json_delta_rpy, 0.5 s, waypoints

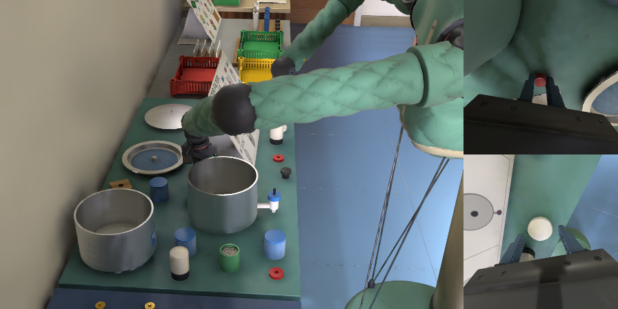R 491 -465 37, 0 0 -100, -87 -50 0, 68. L 742 -107 18, -7 -12 -99, 86 -50 0, 23. Base. Camera 550 1469 1058, 5 -85 -52, -100 -6 0

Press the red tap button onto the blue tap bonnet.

{"right": {"position": {"x": -0.1, "y": 0.0, "z": 0.1}}, "left": {"position": {"x": -24.5, "y": 21.9, "z": 128.2}, "rotation": {"roll": 0.0, "pitch": -0.1, "yaw": -3.2}, "grip": 0.00}}
